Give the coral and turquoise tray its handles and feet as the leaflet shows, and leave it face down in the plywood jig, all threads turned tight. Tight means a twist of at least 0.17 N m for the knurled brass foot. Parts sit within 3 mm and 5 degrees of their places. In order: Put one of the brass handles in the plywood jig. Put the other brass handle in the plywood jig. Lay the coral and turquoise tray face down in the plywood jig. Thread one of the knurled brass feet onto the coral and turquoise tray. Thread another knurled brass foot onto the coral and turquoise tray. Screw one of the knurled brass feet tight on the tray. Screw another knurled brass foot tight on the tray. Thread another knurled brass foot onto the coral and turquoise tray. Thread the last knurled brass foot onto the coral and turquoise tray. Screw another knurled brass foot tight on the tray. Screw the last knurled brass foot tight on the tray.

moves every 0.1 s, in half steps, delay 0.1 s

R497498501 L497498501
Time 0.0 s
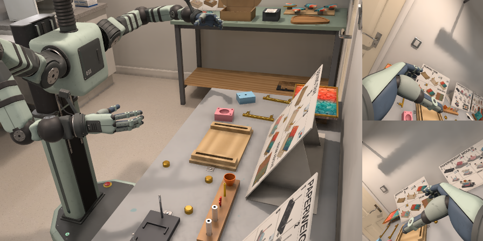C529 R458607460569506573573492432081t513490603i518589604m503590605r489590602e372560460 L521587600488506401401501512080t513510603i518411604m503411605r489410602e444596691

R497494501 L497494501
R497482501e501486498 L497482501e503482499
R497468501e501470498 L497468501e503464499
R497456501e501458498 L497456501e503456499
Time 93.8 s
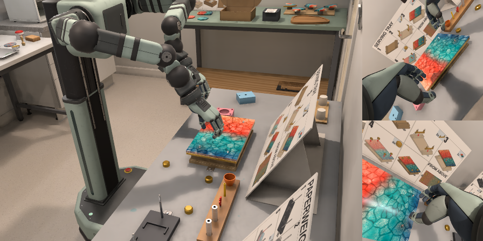C529 R516641485503599513584505446041t512513604i517566605m503566605r490567602e431562490 L503639538497600498411498545040t513487604i517435605m503434605r490434602e495566607

R507496494478470502500 L478504496504488495500e466494459
L491500501e487498484
Le497498497
hold
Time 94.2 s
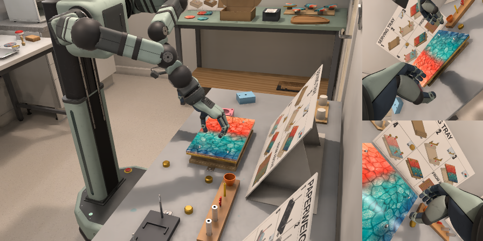C529 R518640483500600500592500462041t512513604i517566605m503566605r490567602e432561490 L499640536500600500408500539040t513487604i517435605m503434605r490434602e490565602

hold
hold
B500497500
B500490500
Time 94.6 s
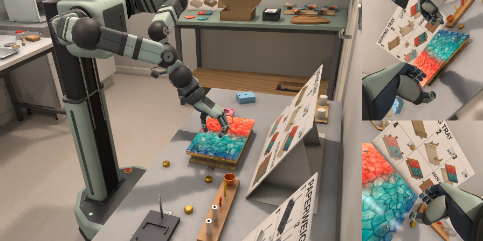C529 R518640483500600500592500461041t512513604i517566605m503566605r490567602e431561490 L500640536500600500408500539040t513487604i517435605m503434605r490434602e490565601

B500480500
B500469500
B500460501
B501453501
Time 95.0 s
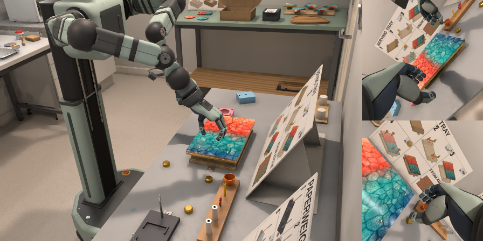C529 R514640474500600500592500461041t512513604i517566605m503566605r490567602e427561478 L496640528499600500408500539040t513487604i517435605m503434605r490434602e485565590

B501449501
B500446501
B500446501
B500448500
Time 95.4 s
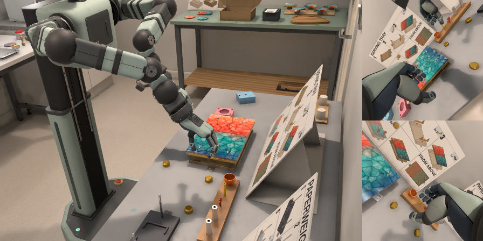C529 R506640452500600500592500462041t512513604i517566605m503566605r490567602e418561457 L487641506500600500408499539040t513487604i517435605m503434605r490434602e477565569

B500453500
B500459501
B501467501
B501477500
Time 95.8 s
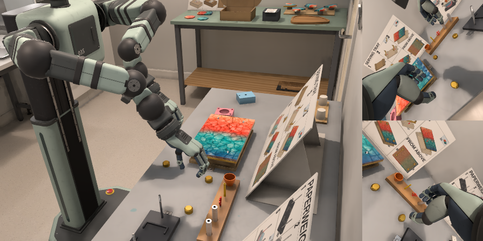C529 R498640434500600500592500462041t512513604i517566605m503566605r490567602e412561440 L480640488500600500408500538040t513487604i517435605m503434605r490434602e470565552

L500498506 B500488500
hold
R499496508
hold
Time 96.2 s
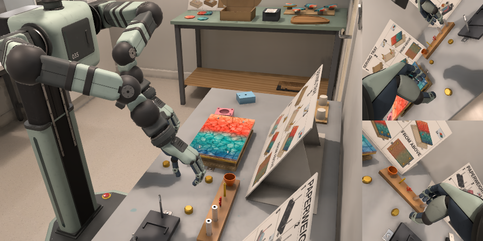C529 R497640430500600500592500462041t512513604i517566605m503566605r490567602e411561437 L478640484500600500408500538040t513487604i517435605m503434605r490434602e469565549

hold
hold
hold
hold
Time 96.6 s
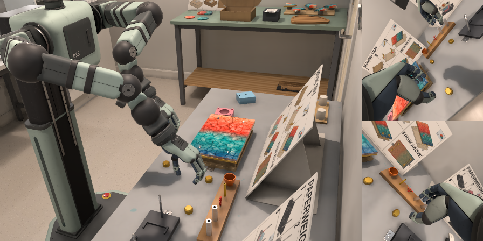C529 R497640430500600500592500462041t512513604i517566605m503566605r490567602e411561437 L478640484500600500408499538040t513487604i517435605m503434605r490434602e469565549

hold
hold
hold
R497538503 L497540503
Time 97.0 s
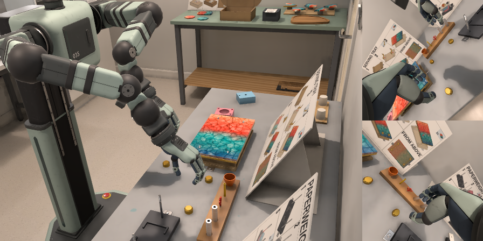C529 R497640431500600500592500462041t512513604i517566605m503566605r490567602e411561437 L478640484500600500408500538040t513487604i517435605m503434605r490434602e469565549

R494580504 L497580503
R496594505 L499592504
R498584506 L499584504
R496572505 L498574506499500497500
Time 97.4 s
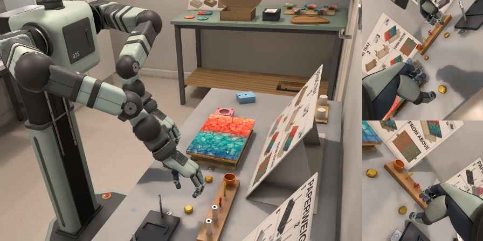C529 R497657431500600500592500462041t512513604i517566605m503566605r490567602e415571439 L478657484499600501408499538040t513487604i517435605m503434605r490434602e467576547

R496560505 L496560505
R497544503 L497542503
R497530501 L499528502
R499516502 L499518502
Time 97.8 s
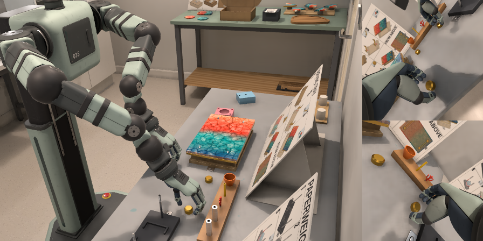C529 R496669431500600500592500462041t512513604i517566605m503566605r490567602e417578440 L478669484500600500408500538040t513487604i517435605m503434605r490434602e465582546

R499508504 L499510502
R499506504 L499506504
Li501499500
hold
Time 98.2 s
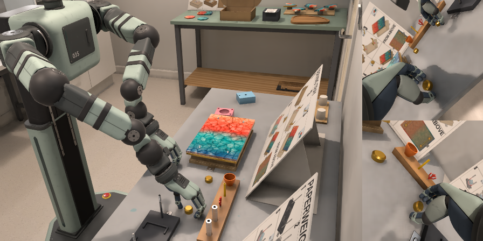C529 R496670431501600500592499462041t512513604i517566605m503566605r490567602e417579441 L478670484501600500408501538040t513487604i517435605m503434605r490434602e465583546

Li501499501
R497504503t500502500i501499500m500499500r500499500 Lt500498501i500501501m500501501r500502500
R495500502t500505500i501495500m500496500r500495500 L497502503t500495500i500504500m500504500r500505500
R496498500t500505500 L495498502i500505500m500505500
Rt500505500m500496500r500495500 Lt500495500m500505500r500505500
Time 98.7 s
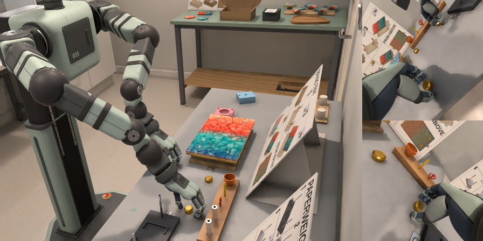C529 R496670431501600500592500462035t513516604i518563605m503563605r490563602e417578441 L478670484501600500408501538034t513484604i518437605m503437605r490437602e465583546

Rt500504500i500496500m500496500r500496500 Lt500496500i500505500m500505500r500505500
R495496502t500504500i499496500m500496500r500496500 Lt500496500i500505500m500505500r500505500
Rt500504500i500496500m500496500r500496500 Lt500496500i500505500m500505500r500505500
Rt500504500i500496500m500496500r500496500 L499498504t500496500i500505500m500505500r500505500
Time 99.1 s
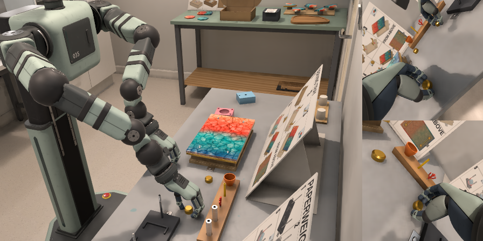C529 R496670431500600500592500462026t513520604i518558605m503559605r490559602e417578440 L478670484501600500408501538024t513480604i518442605m503443605r490443602e465583546

Rt500504500i500496500m500496500r500496500 Lt500496500i500505500m500505500r500505500
Rt500504500i500496500m500496500r500496500 Lt500496500i500505500m500505500r500505500
Rt500504500i500496500m500496500r500496500 Lt499500500i500502500m500501500r500505500
Rt500499500i500501500m500496500r500496500 Lt500492498i500504499m500501499
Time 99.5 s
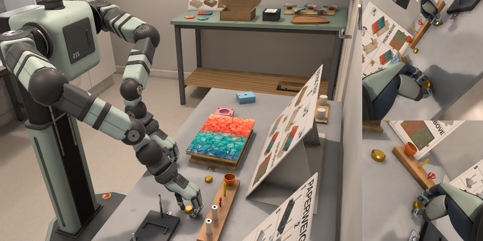C529 R496670430500600500592500462020t513523605i518555605m503555605r490554602e417578440 L478670484500600500408500538019t513478605i518445606m503447606r490449602e465583546

Rt500505499i500498499m501500500r500496500 Lt501483495i500508497m500503498
Rt501513496i499493498m500498499 Lt502478492i499511496m500506497
Rt501517495i499491498 Lt502480493i499511496
R499494504m500496498 L499494502t502481493i499513496m501508497r500501500
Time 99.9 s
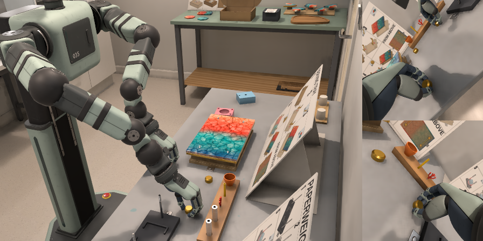C529 R496670431500600500592500462017t513525604i518555605m503555605r490550602e417578440 L478670484500600500408500538016t513474604i518445605m503446605r490451602e465583546

R499472502i500491497m501495498r500499500e493492495 L499476502e507494505
R499444504t502514496i500490497m501494498 L499452504
R493420512 L502432511t500482493
R488408527t502515495i499490497 L503422520
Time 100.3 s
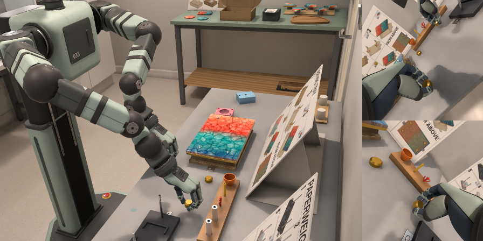C529 R496660431500600500592500462017t512525604i518554605m504555605r490549602e414571438 L478661484500600500408500538016t514475604i518446605m503446605r490452602e467578547

R474426557t502516495i499489497m500494498 L506430541
R462454584t503518493i499488496m500493497 L511446562e535450543
R457472597t503519493 L516460577e534438551
R458478600 L519470586e531436554
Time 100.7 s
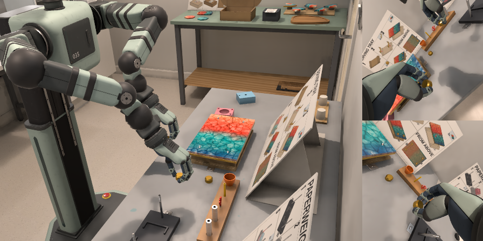C529 R489649444500600500592500462016t513526604i518554605m503554605r490549602e410564436 L480650494501600500408501539016t513475604i518446605m503446605r490452602e473569553

R456480599e510488508 L517476592e531452559
R454484600e520492514 L517480592e526452561
R456482599 L519480591e522454566
R456478599 L519478591
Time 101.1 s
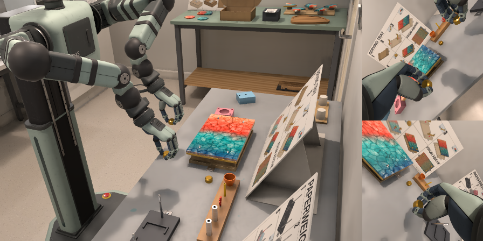C529 R479644468500600500592500462016t513526604i518554605m503554605r490549602e413559439 L484644516501600500408501539016t513475604i518446605m503446605r490452602e480554570

R456478599 L517478592
R456478601 L517476592
R457476601e573462583 L519476591
R458478593e568446598 L518478584
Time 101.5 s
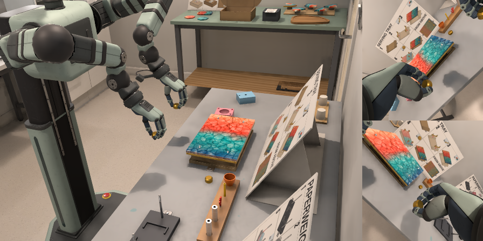C529 R469640490500600500593500462016t513526604i518554605m503554605r490549602e427552453 L489639536501600500408501539016t513475604i518446605m503446605r490452602e484548589

R472486556e539456572 L508486552
Re511482528
hold
hold
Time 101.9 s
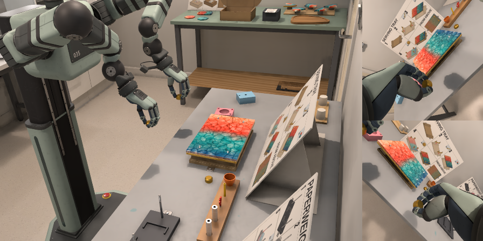C529 R466638497500600500593500462016t513526604i518554605m503554605r490549602e432546462 L490638543500600500408501539016t513475604i518446605m503446605r490452602e484547597

hold
hold
R497498507
R498500506
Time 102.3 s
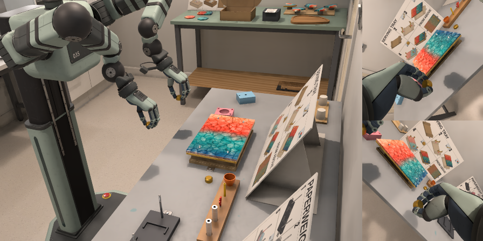C529 R466638497500600500592500462016t513526604i518554605m503554605r490549602e432546462 L490638542500600500408500538016t513475604i518446605m503446605r490452602e484547597

hold
L498498499
hold
R497498501
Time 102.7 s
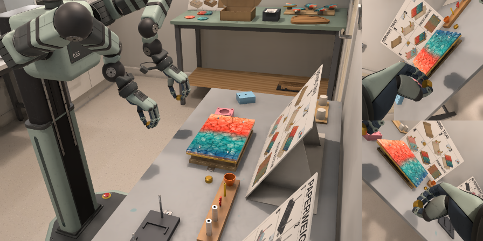C529 R466639497500600500592500462016t513526604i518554605m503554605r490549602e432546463 L490638542500600500408500539016t513475604i518446605m503446605r490452602e484547597

B502502499
B509506495
B519512489
B529518484
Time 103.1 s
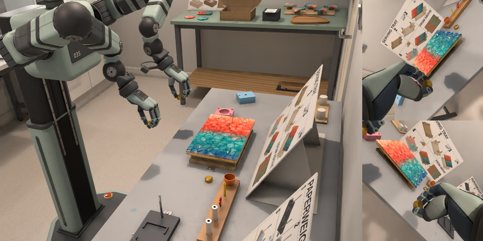C529 R468638497500600500592500461016t513526604i518554605m503554605r490549602e435546462 L493637541501600500408501540016t513475604i518446605m503446605r490452602e489547596

B537524479
B544528476
B548531474
Lt502482494i499514495 B550532472
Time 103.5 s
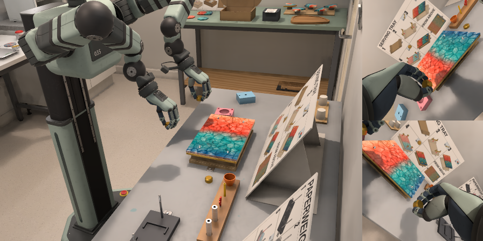C529 R487639494500600500589500454016t513526604i518554605m503554605r490549602e450547462 L515638537500600500411500546016t513475604i518446605m503446605r490452602e514547592

L496496500500500500500 B550532472
Rt502518494i499487495 B547530473
L496498500 B543527476
B537524479
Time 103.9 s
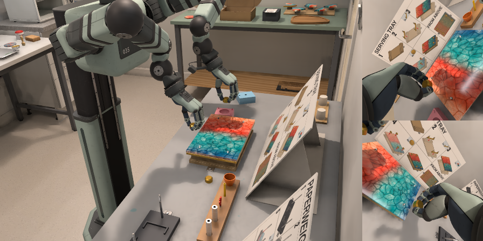C529 R506639489499600500585500447016t513525604i518554605m503554605r490549602e466546461 L537638530500600500415500553016t514475604i517446605m503447605r490452602e540547585

B530519483
B520513488
B510507495
hold
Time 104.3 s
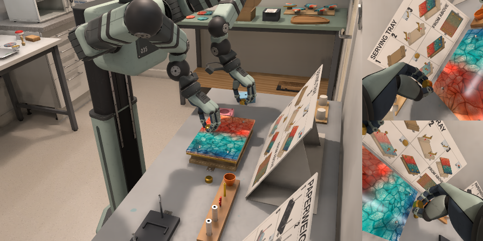C529 R515639487499600500583501444016t513525604i518554605m503554605r490549602e474546460 L548638526500600500417500556016t514475604i517446605m503447605r490452602e552546580

hold
hold
hold
Lt500481494
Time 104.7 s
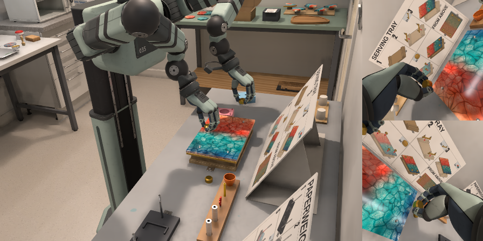C529 R513638487500600500583500444016t513525604i518554605m503554605r490549602e474546460 L546637526500600500417500556016t514475604i517446605m503447605r490452602e552547581

hold
hold
hold
R492502503500470500500e467488475 L497502501500470500500
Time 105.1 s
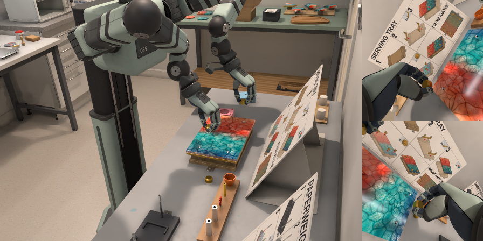C529 R514639487500600500583500444016t513525604i518554605m503554605r490549602e474546460 L547638526500600500417500556016t513475604i517446605m503447605r490452602e552547581

R490506503502440501500e431482450 L497506501502440501500e456480402
R487506500503430499500e414484444 L495506496503430499500e434464387
R487504500501430498500e418492452 L497504497501430496500e421462398
R490502503501428498500e432492466 L499504502501430498500e425472416
